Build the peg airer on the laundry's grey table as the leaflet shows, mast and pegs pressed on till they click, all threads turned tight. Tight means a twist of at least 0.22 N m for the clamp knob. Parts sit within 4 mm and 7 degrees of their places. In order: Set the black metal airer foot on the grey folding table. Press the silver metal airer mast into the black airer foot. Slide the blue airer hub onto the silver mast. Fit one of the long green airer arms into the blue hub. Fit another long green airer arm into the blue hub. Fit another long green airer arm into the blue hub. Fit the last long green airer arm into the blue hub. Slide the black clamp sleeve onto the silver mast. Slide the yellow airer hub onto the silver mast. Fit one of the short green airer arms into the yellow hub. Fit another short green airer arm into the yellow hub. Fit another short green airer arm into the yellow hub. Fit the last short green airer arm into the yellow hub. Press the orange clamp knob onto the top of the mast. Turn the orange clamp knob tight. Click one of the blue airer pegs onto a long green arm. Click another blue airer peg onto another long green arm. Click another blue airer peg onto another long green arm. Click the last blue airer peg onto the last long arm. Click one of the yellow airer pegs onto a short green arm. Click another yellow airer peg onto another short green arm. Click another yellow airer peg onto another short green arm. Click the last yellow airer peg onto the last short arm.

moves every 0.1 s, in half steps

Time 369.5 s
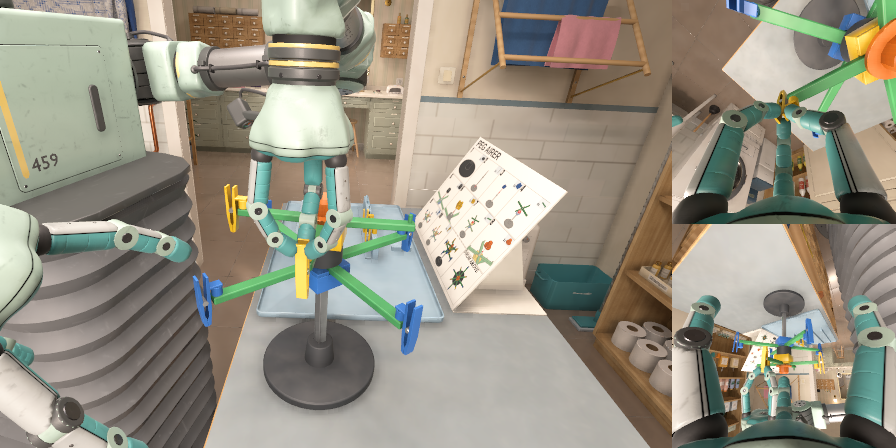C525 R461549303530581549447471580142t500418647i571541646m429541646e388515234 L495543334501600495517504598007t500509646i511494646m489493646e500502405

Lt500501500i501500500m499500500
Lt500502500i502499500m498499500
Lt500504500i502499500m498499500
Lt500505500i503498499m497498499
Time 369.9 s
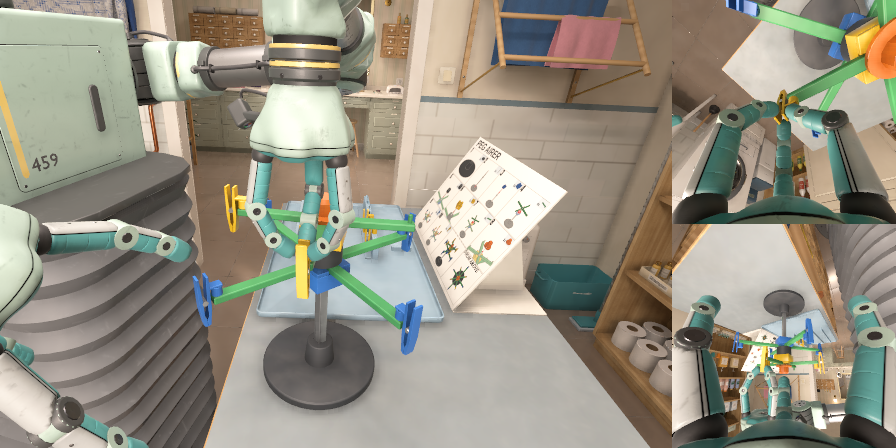C525 R461549303530581549447471580142t500418647i571541646m429541646e388515234 L495543334501600495517504598012t500511645i514492646m486492646e500503404

Lt500512501i507496500m493496500
Lt500513501
Lt500514502i504498501m497498501
Lt500511502
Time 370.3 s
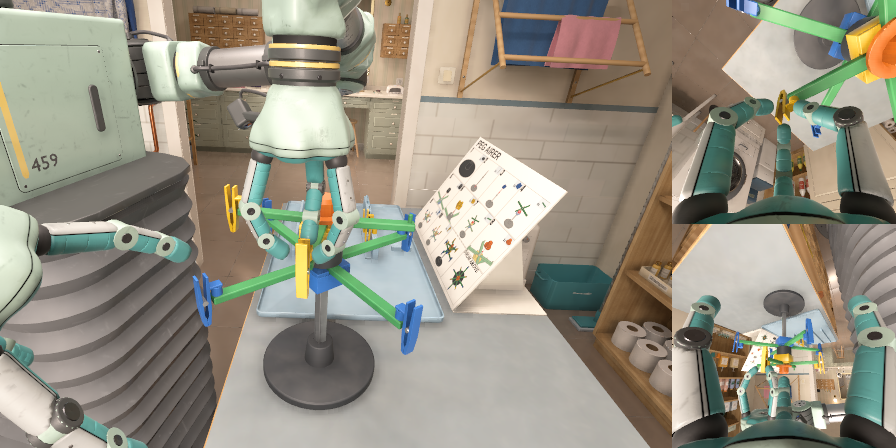C525 R461549303530581549447471580142t500418647i571541646m429541646e388515234 L495543334501600495517504598030t500524646i519489646m481489646e500503404

Lt500506502
Lt500498500
Lt500495500
hold
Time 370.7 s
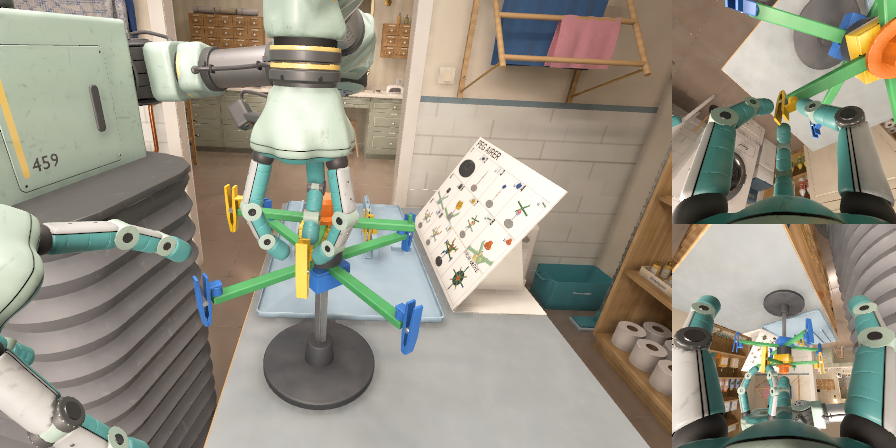C525 R461549303530582549447471580142t500418647i571541646m429541646e388515234 L495543334501600495517504598030t500525647i519489647m481489647e500503405

Lt500497500
hold
hold
Lt500498499
Lt500497499
L496498501
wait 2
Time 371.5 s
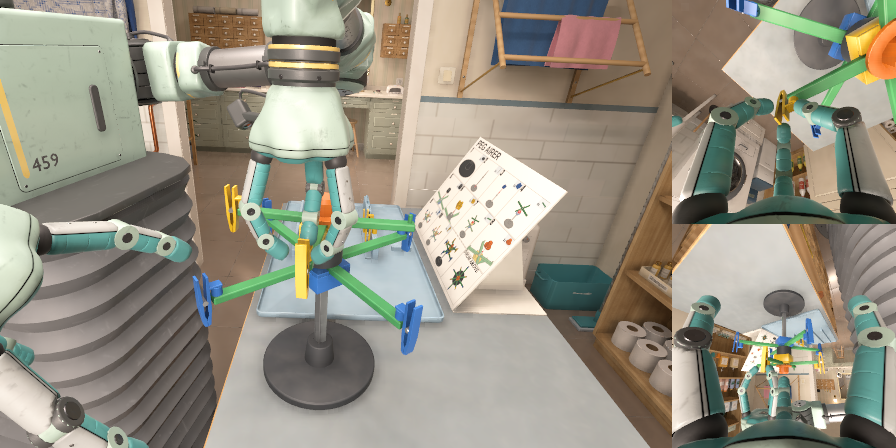C525 R461549303530582549447471580142t500418647i571541646m429541646e388515234 L495543334501600495517504598028t500522646i519489647m481489647e500503404

L498498502
Lt500499500
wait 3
Lt500501501
hold
hold
L497486504t500502500
L497466506
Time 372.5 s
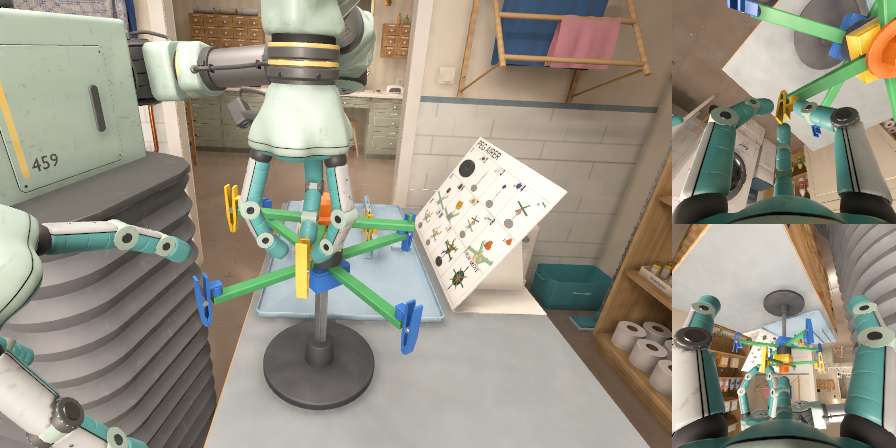C525 R461549303530581549447471580142t500418647i571541646m429541646e388515234 L495542334501600495517504598027t500521647i519489647m481489647e500502404

L501448516500504500500
L506440536500510500500
L514446571500520498500
L522462609500532498500
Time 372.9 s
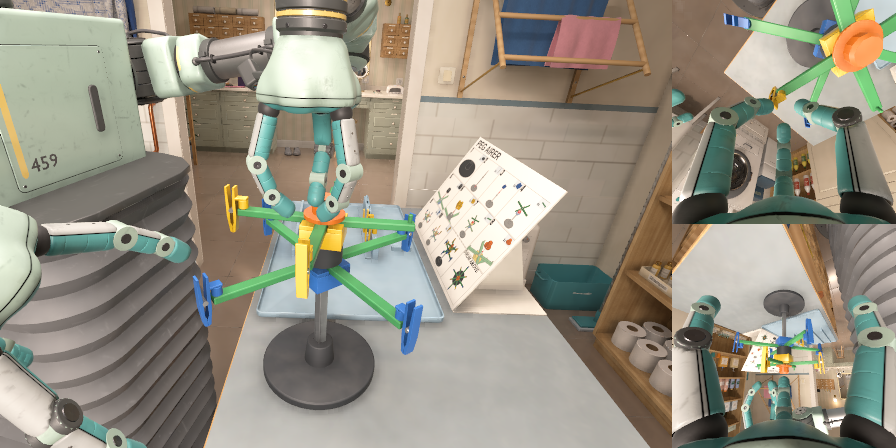C525 R461549303530581550447471580142t500418647i571541646m429541646e388515234 L496533341501600496525504597028t500522647i519489647m481489647e500495409

L528480641500544500500
L532496656502550500500
L533506660502550500500e501504646
L533514658502550498500e491510647
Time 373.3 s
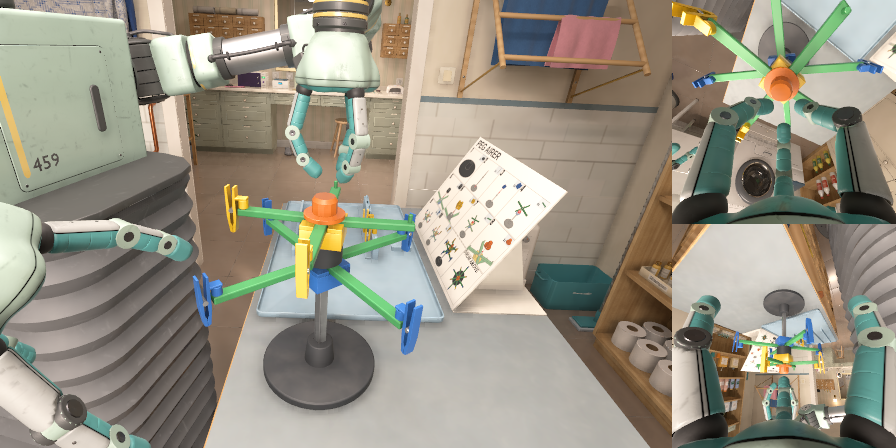C525 R461549303530582549447471580142t500418647i571541646m429541646e388515234 L503532367500600496551504586028t500522647i519489647m481489647e502494434

L532520656502550498500
L532526654504552499500
L532530656504552499500
L532534656502550498500
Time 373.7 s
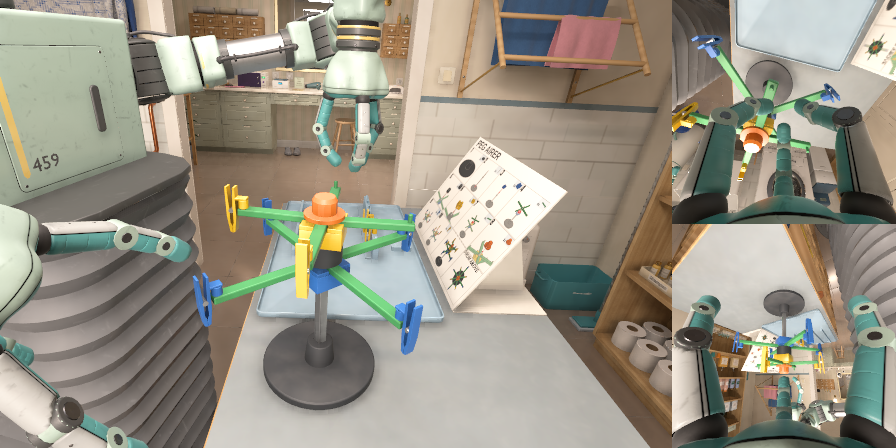C525 R461549303530581549447471580142t500418647i571541646m429541646e387515234 L509537394500600497575502566028t500522647i519489647m481489647e498496460

L532538656502550500500
L532542654502550500500
L532546652502550498500
L531550649502550498500
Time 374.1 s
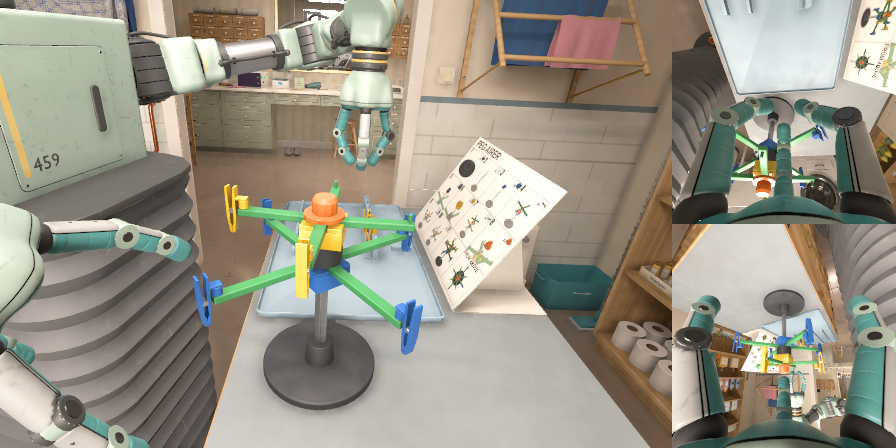C525 R461549303530581549447471580142t500418647i571541646m429541646e387515234 L515544417499600498590502544028t500522647i519489647m481489647e487499482

L531556648502548498500
L530560645502548498500
L530568641502546498500
L529576637503546496500
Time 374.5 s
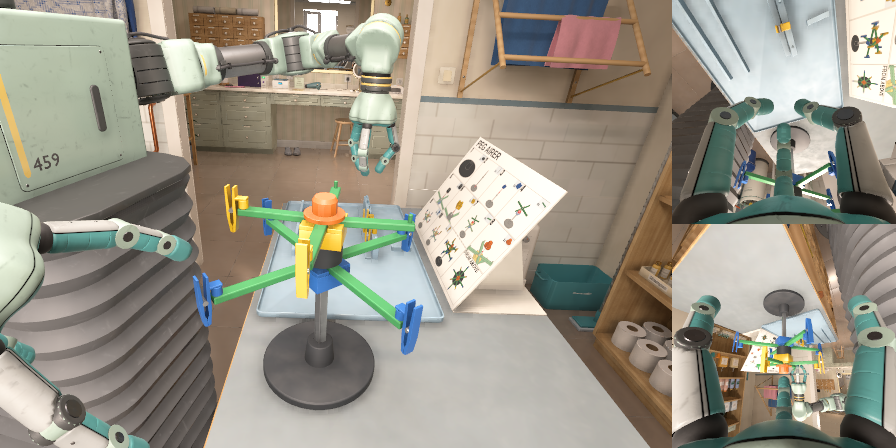C525 R461549303530582549447471580142t500418647i571541646m429541646e387515234 L521556446499600499599501513028t500522647i519489647m481489647e475503497

L527590624503542496500
L522602607502536498500
L515610578502526498500
L509610544
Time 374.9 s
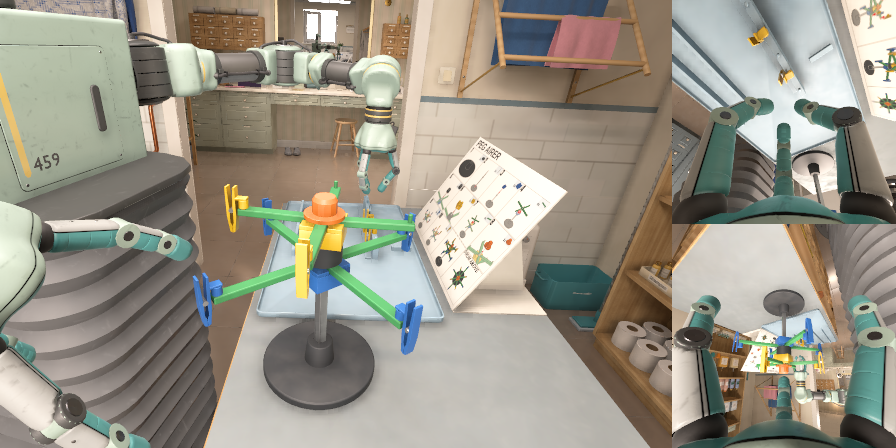C525 R461549303530582549447471580142t500418647i571541646m429541646e387515234 L525572462500600499600500494028t500522647i519489647m481489647e468510504

L501596516
L497574504
L498544500
L498520500
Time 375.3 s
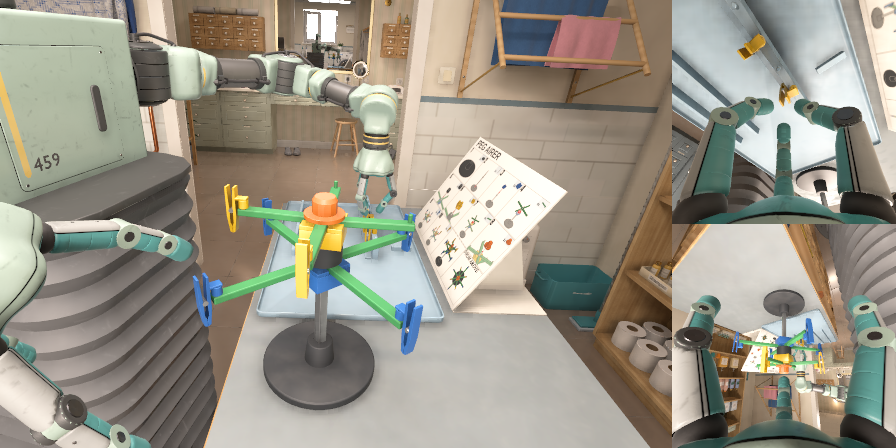C525 R461549303530582549447471580142t500418647i571541646m429541646e387515234 L526587464500600500600500492028t500522647i519489647m481489647e468516504

hold
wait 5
L498496498
hold
hold
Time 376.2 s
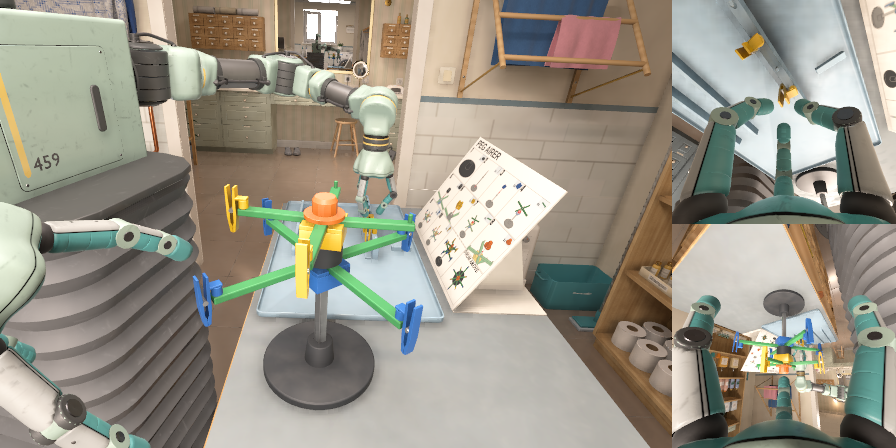C525 R461549303530582549447471580142t500418647i571541646m429541646e387515234 L526588464501600500600499492028t500522647i519489647m481489647e468516504

hold
L498508500500502500500
L496520499
L496532499
L498534500
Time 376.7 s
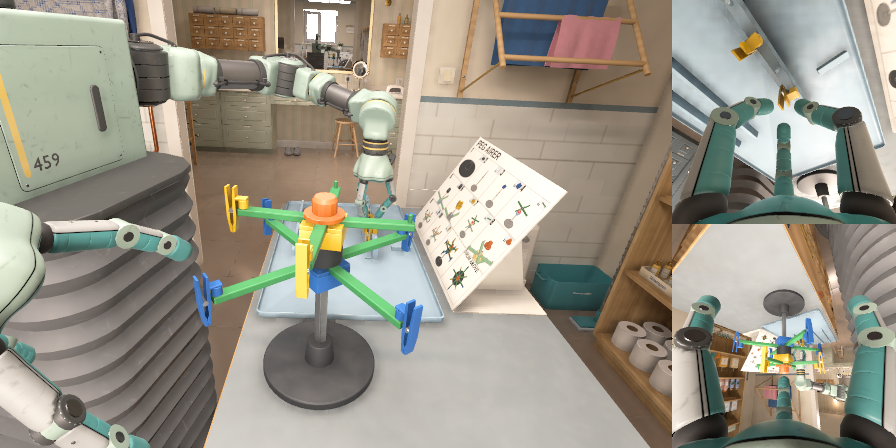C525 R461549303530582549447471580142t500418647i571541646m429541646e387515234 L526591464500600500600500491028t500522647i519489647m481489647e469517503

L498532500
L498528500
hold
L498506500
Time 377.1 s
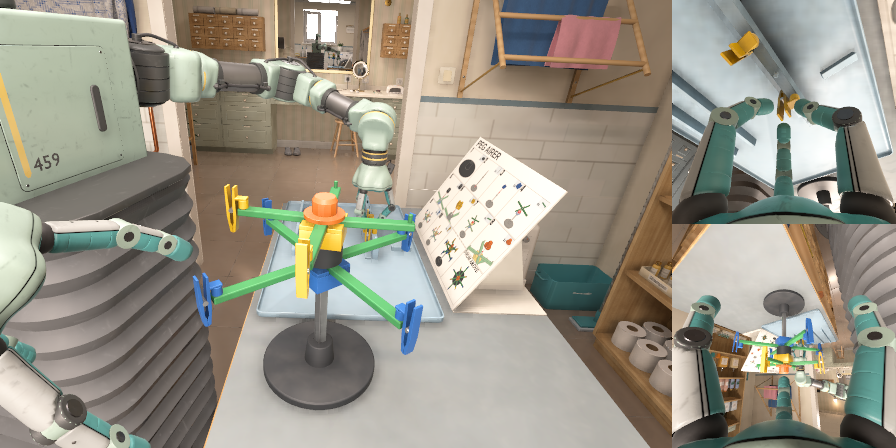C525 R461549303530582549447471580142t500418647i571541646m429541646e387515234 L526596464500600500600500491028t500522647i519489647m481489647e469519503

hold
Lt500496500i496502500m504502500
Lt500495500i495502500m504503500
Lt500495500i495503500m504503500
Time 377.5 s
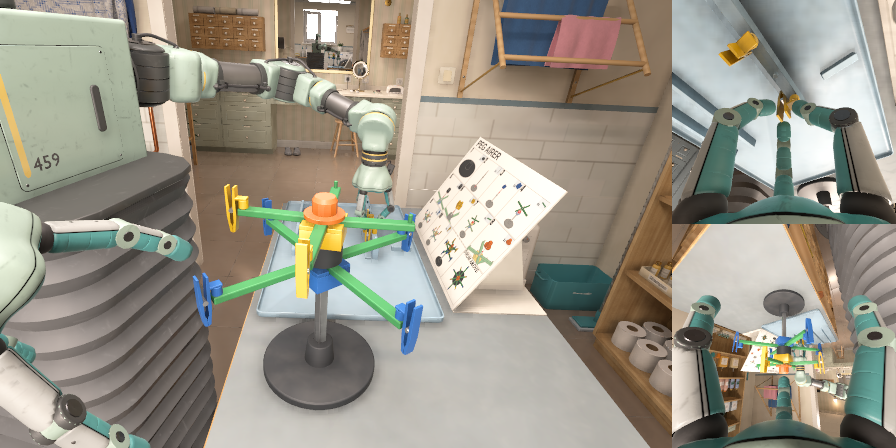C525 R461549303530582549447471580142t500418647i571541646m429541646e387515234 L526596464500600500600500491023t500519647i517490647m484490647e469519503

Lt500495500i495503500m505503500
Lt500495500i495503500m505503500
Lt500495500i495503500m505503500
Lt500495500i499501500m501500500
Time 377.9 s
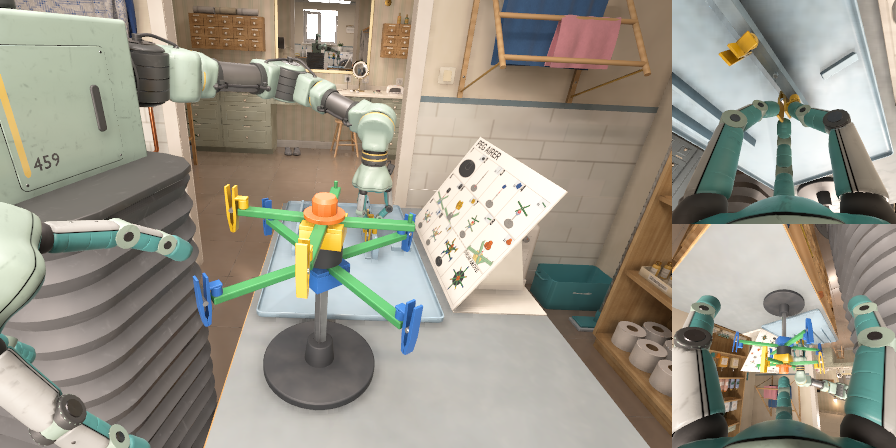C525 R461549303530582549447471580142t500418647i571541646m429541646e387515234 L526596464500600500600500491013t500514647i513493648m488493648e469519503

Lt500498498i495503497m505502497
Lt500493496i489506493m511506493
Lt500489493i483510489m517510489
Lt500488494i482509490m517510490
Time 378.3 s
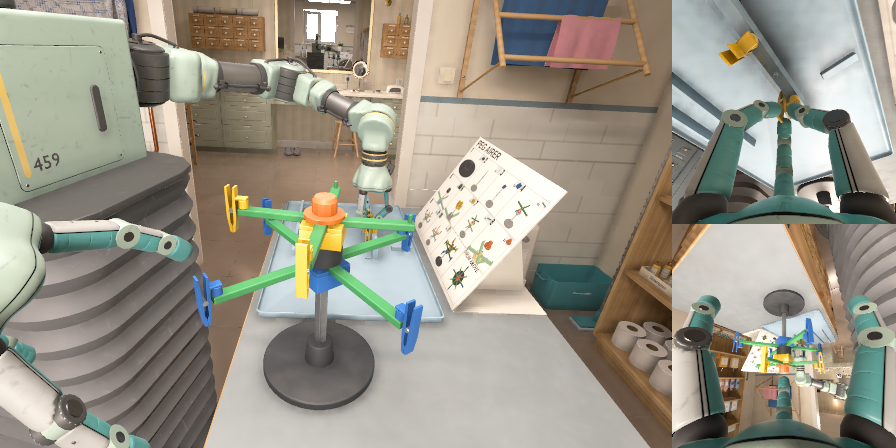C525 R461549303530582549447471580142t500418647i571541646m429541646e387515234 L526596464500600500600500491009t500512646i512494646m489494646e469519503

Li483508490m517509490
hold
hold
L498474500
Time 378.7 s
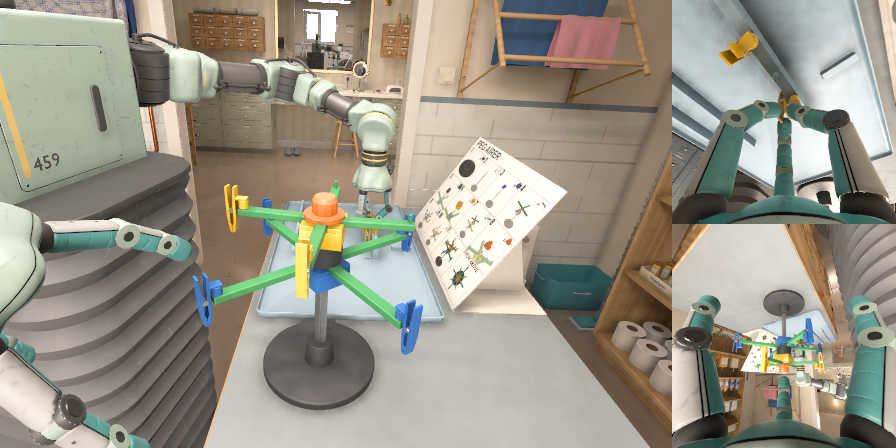C525 R461549303530582549447471580142t500418647i571541646m429541646e387515234 L526596464500600500600500491009t500512646i511494646m489494646e469519503

L498446500
L497404495500504500500
L492374486500510500500
L486354465500526500500
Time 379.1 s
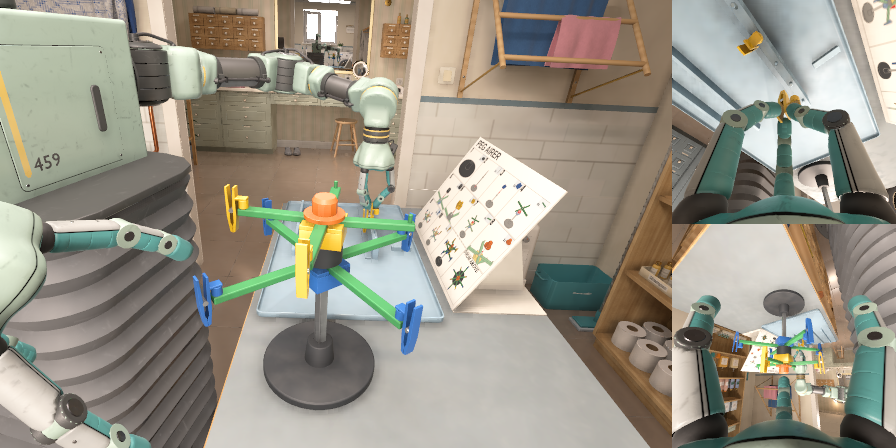C525 R461549303530582549447471580142t500418647i571541646m429541646e387515234 L526580463501600500599499488009t500512646i511494646m489494646e468515504

L478350441500542500500e517438485
L470358416502558500500
L465370398502572500500
L459384385502582500500
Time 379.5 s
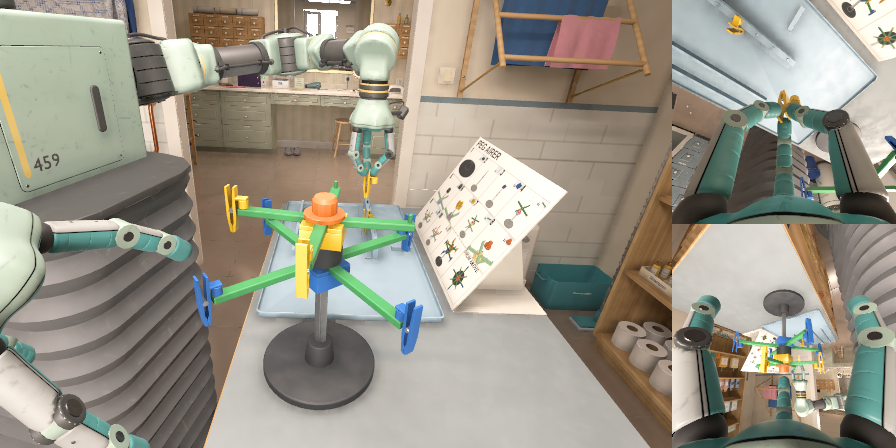C525 R461549303530582549447471580142t500418647i571541646m429541646e387515234 L521556448501600500589499454009t500512646i511494646m489494646e471504501

L456396377500590500500
L454406368500594500500
L451416362500598500500
L450428357500602500500i483507490m517508490
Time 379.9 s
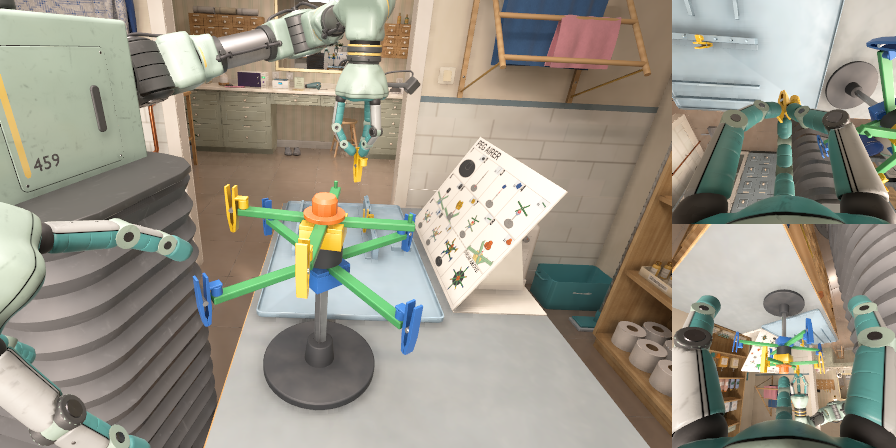C525 R461549303530582549447471580142t500418647i571541646m429541646e388515234 L514542428502600500556499417009t500512646i511494646m489494646e480493490

L450442357500604500500
L454460368500596500500
L459480385500584500500
L469504422498558500500
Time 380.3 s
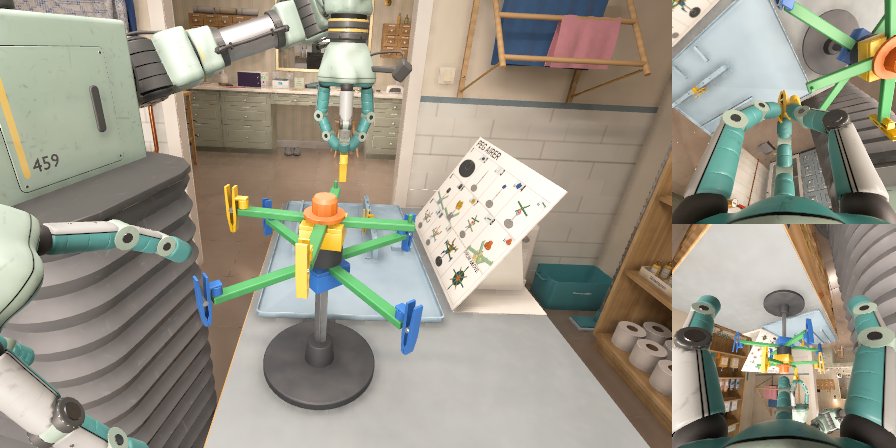C525 R461549303530582549447471580142t500418647i571541646m429541646e388515234 L505534402502600500495500400009t500512646i511494646m489494646e489484473

L482520454498534500500
L491520484498516500500
L496510497
hold
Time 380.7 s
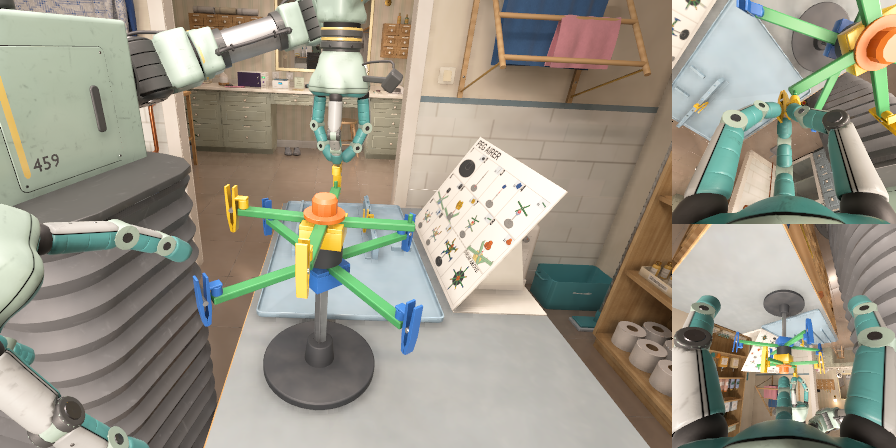C525 R461549303530582549447471580142t500418647i571541646m429541646e387515234 L503537398502600499484499401009t500512646i511494646m489494646e492485468

hold
hold
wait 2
Li482506490m517507490
L499498506
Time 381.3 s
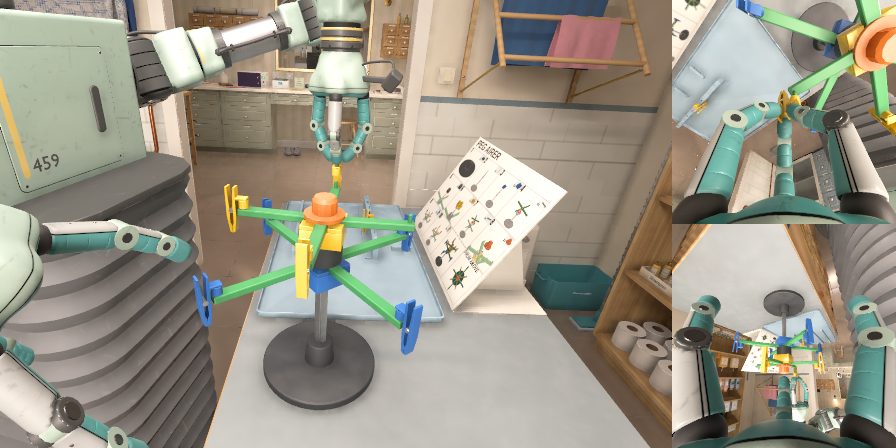C525 R461549303530582549447471580142t500418647i571541646m429541646e387515234 L503537398502600499484499401009t500512646i511494646m489494646e492485468

hold
hold
hold
hold
L496504497502498500500
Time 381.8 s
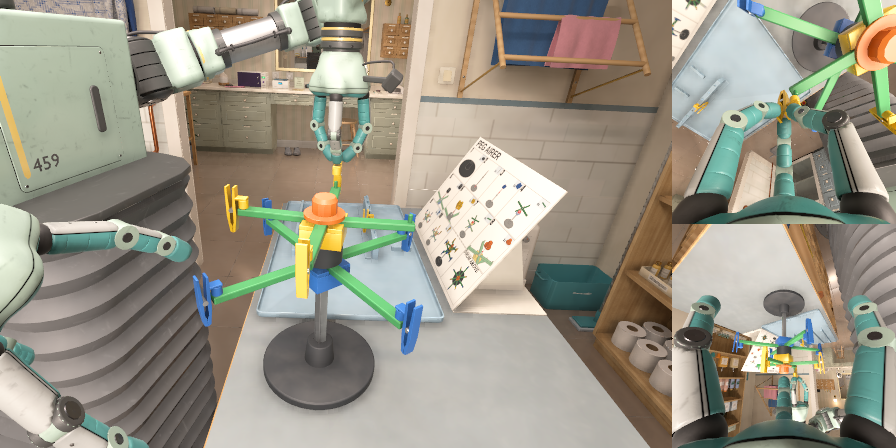C525 R461549303530582549447471580142t500418647i571541646m429541646e387515234 L504537399502600499484499401009t500511645i511493646m489494646e492486468

L497510495504498501500
L497512495
L498512498
L498512502
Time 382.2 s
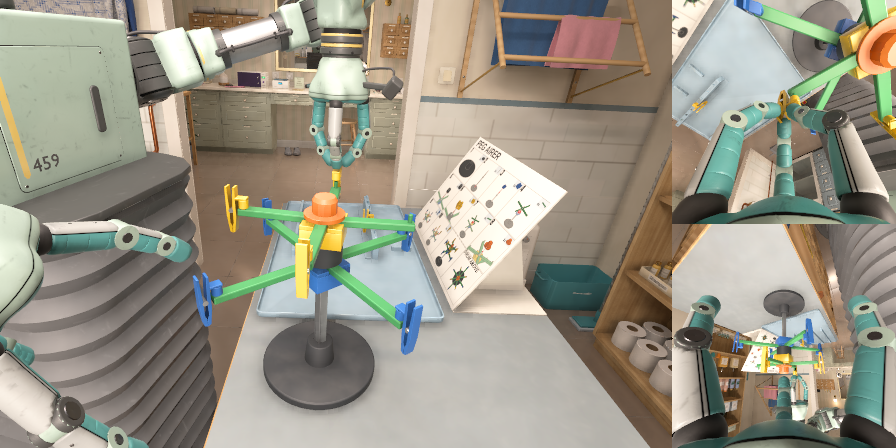C525 R461549303530582549447471580142t500418647i571541646m429541646e387515234 L503539398502600501485501401009t500511645i511493646m489494646e493486467

L497512504
hold
L498504502
hold
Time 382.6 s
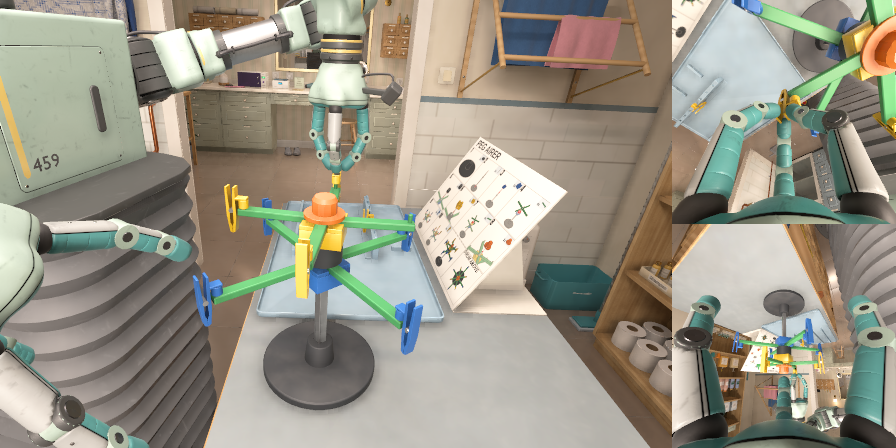C525 R461549303530582549447471580142t500418647i571541646m429541646e387515234 L503541398502600501485501401009t500511645i511493646m489494646e493487467

hold
hold
L498506498508500499500t500486492i476512484m525511484
L497512495517500497500t500484490i473513481m527513481
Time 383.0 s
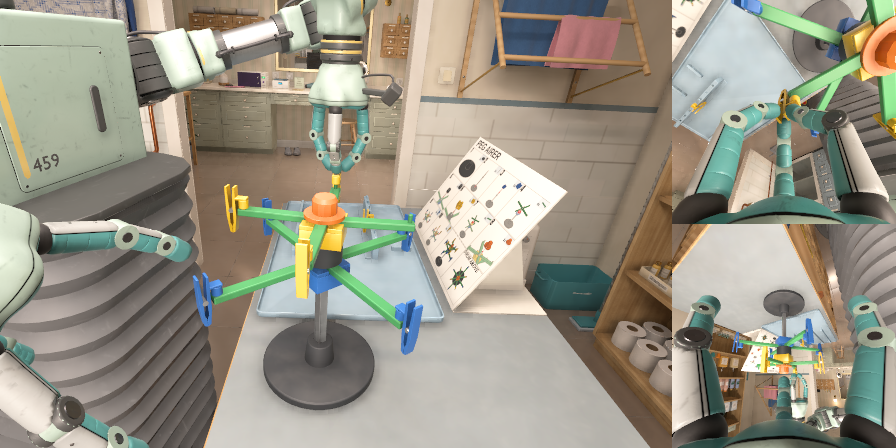C525 R461549303530582549447471580142t500418647i571541646m429541646e387515234 L503541398502600502485502401008t500510645i511493646m489493646e493487466

L497516493521500498500m528513481
L497518493517500497500t500485491i473513480m528514480
L497516495514500498500t500487493i473514480
L497514495512500500500i474515481m527514481
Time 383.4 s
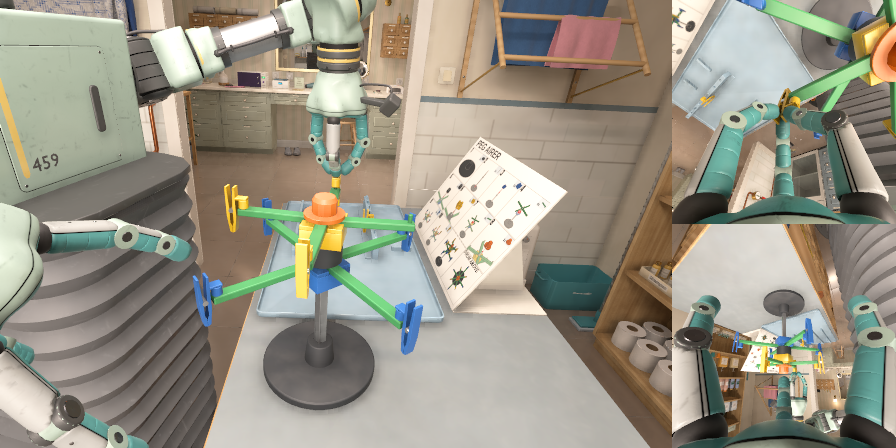C525 R461549303530582549447471580142t500418647i571541646m429541646e388515234 L503543397504599512485513402007t500507643i511491646m489492646e495484460

hold
Li473515480m528514480
L499498504492500501500
L499490508484500501500
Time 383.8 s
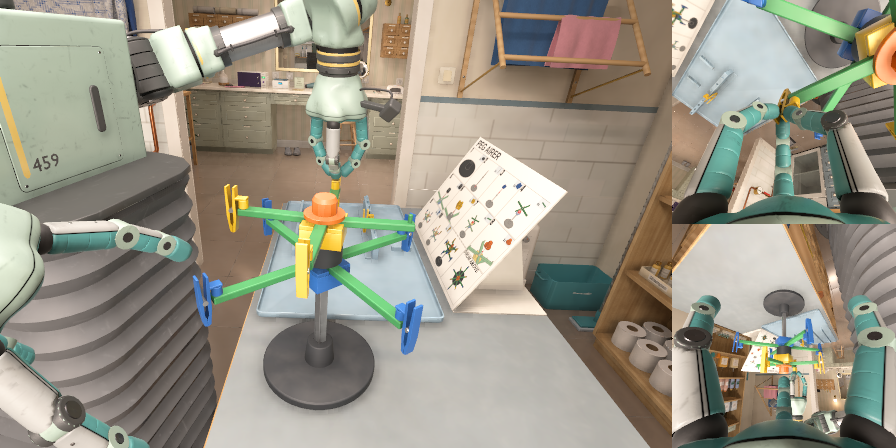C525 R461549303530582549447471580142t500418647i571541646m429541646e388515234 L503543397503599515485515402007t500508644i511492646m489492646e495484458

L499490508484500501500
hold
hold
Li472513480
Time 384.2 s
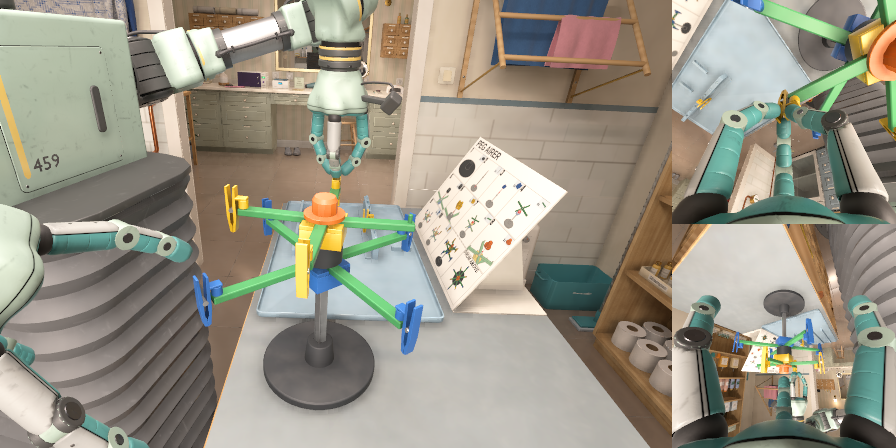C525 R461549303530582549447471580142t500418647i571541646m429541646e387515234 L503542397502600508485508401008t500510645i511493646m489493646e494486463

hold
hold
L502500502498504500500
L506502503498508500500
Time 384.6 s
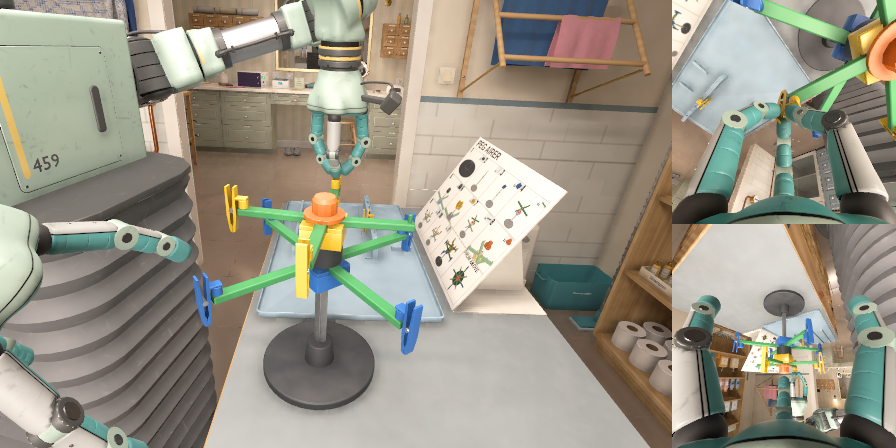C525 R461549303530581549447471580142t500418647i571541646m429541646e387515234 L503542397502600507485508401008t500510645i511493646m489493646e494486463

hold
L502502502500504500500
Li471513479m529512479
hold
L500500502
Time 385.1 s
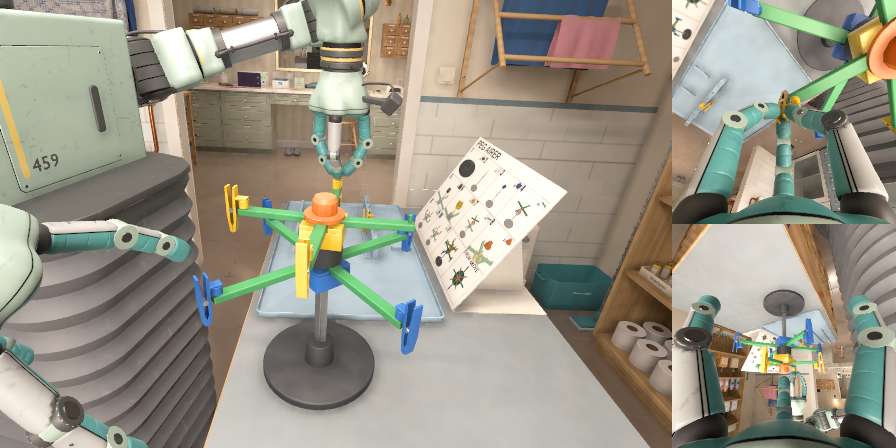C525 R461549303530582549447471580142t500418647i571541646m429541646e387515234 L504543397503600507482507402008t500510645i511493646m489493646e494486463

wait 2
Lt500490494i477510485m522510486
Lt500496498i492504496m508503496
Lt500501500i501500500m499500500
Lt500502500i502499500m498499500
Lt500503500i502499500m498499500
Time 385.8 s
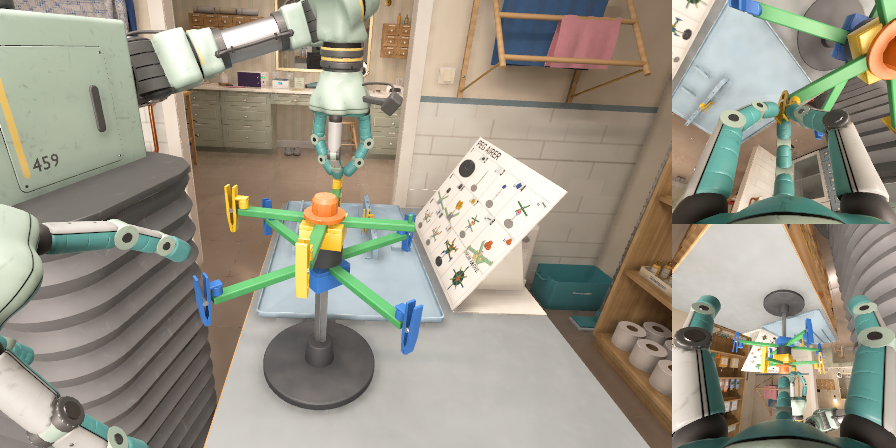C525 R461549303530582549447471580142t500418647i571541646m429541646e387515234 L504543397503600507482507402012t500511645i513492647m487492647e494486463

Lt500504500i503498500m497498500
Lt500510501i506497500m494497500
Lt500512502m494496500
Lt500513503m496498500
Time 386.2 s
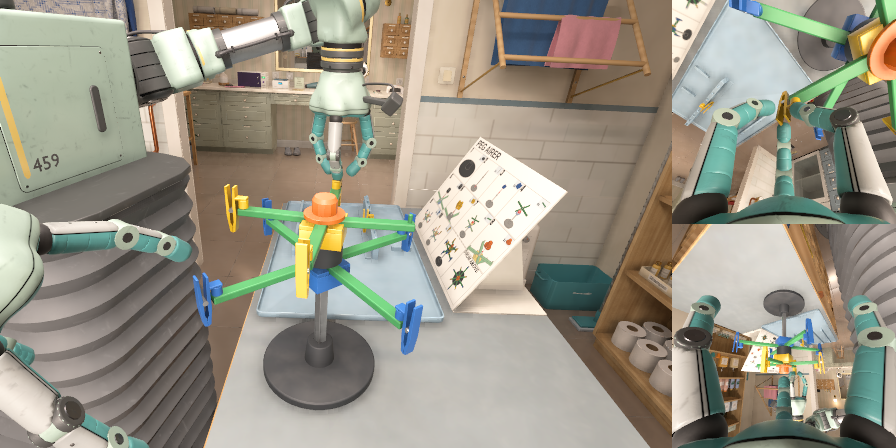C525 R461549303530582549447471580142t500418647i571541646m429541646e387515234 L504543397503600507482507402024t500518644i518489647m481489646e494486463

Lt500512503m499499500
Lt500510503
Lt500509503
Lt500499501
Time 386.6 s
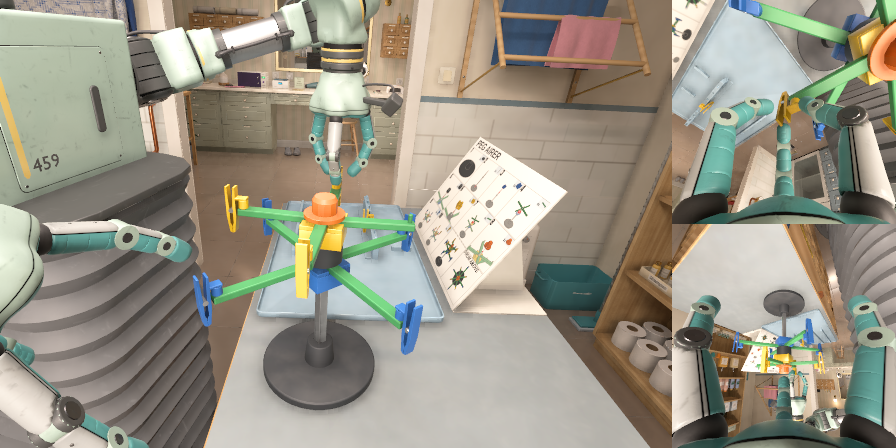C525 R461549303530582549447471580142t500418647i571541646m429541646e387515234 L504543397503600507482507402032t500528647i519489647m481489646e494486463

Lt500495500
Lt500494499
Lt500495499
hold
Lt500496499
L497486504t500496498
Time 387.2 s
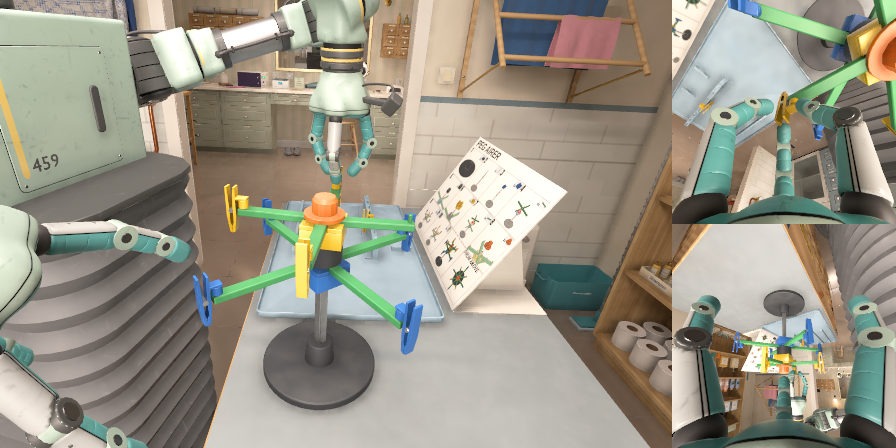C525 R461549303530581549447471580142t500418647i571541646m429541646e387515234 L504543397503600507482507402029t500524647i519489647m481489646e494486463

L498468502t500496498
L500452510500494500500
L504446525500486500500t500500501
L510454559498466500500t500502501
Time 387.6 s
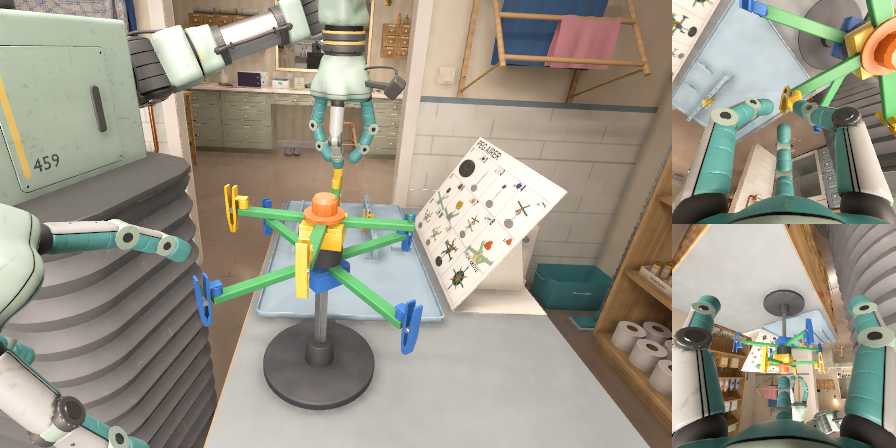C525 R461549303530582549447471580142t500418647i571541646m429541646e387515234 L505536398502600507485507401027t500520646i519489647m481489646e492482464

L520470597498444498500
L528490631496426497500
L533508650496416497500
L534524654496414497500
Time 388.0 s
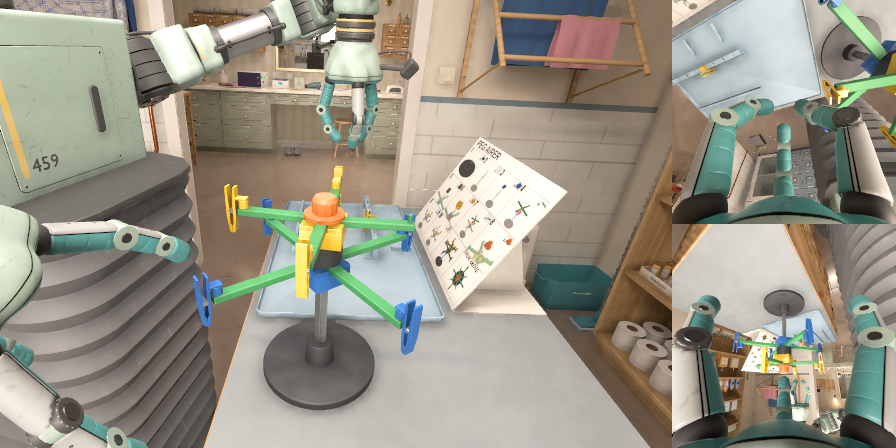C525 R461549303530581550447471580142t500418647i571541646m429541646e387515234 L508533414501600506517506402028t500522647i519489647m481489646e484484480

L534536654498412498500
L533546650498414498500
L532554646498416498500
L530564641498418498500
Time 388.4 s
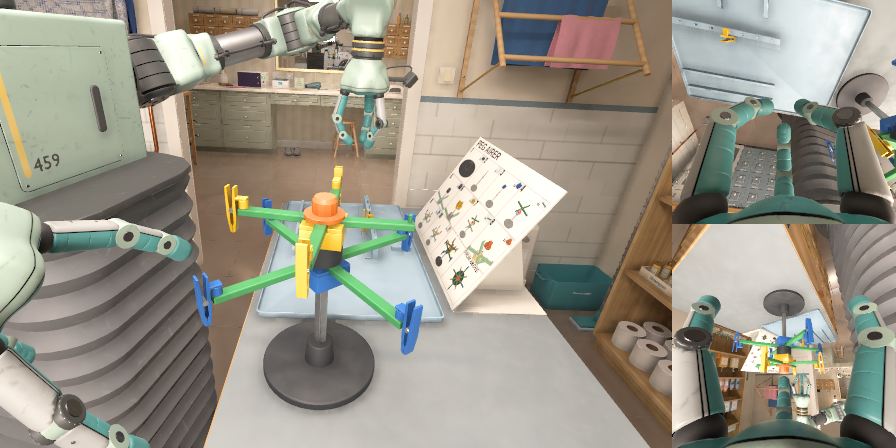C525 R461549303530582549447471580142t500418647i571541646m429541646e387515234 L516541444499600504569503428028t500522647i519489647m481489646e473493496

L531572637498420498500
L530582633498424498500
L527592626498428498500
L523606614498436498500
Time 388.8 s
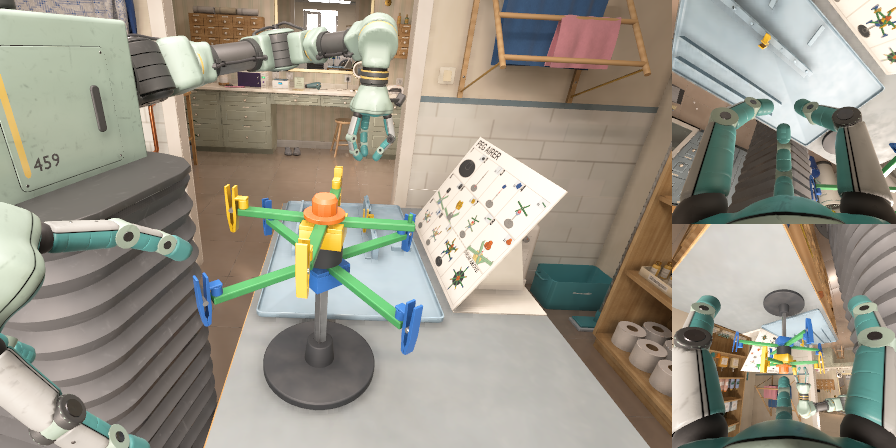C525 R461549303530582549447471580142t500418647i571541646m429541646e387515234 L522555467499600501595502468028t500522647i519489647m481489646e465503506

L521618601498444498500
L517622580498456498500
L510618557500468498500
L504600533500480498500
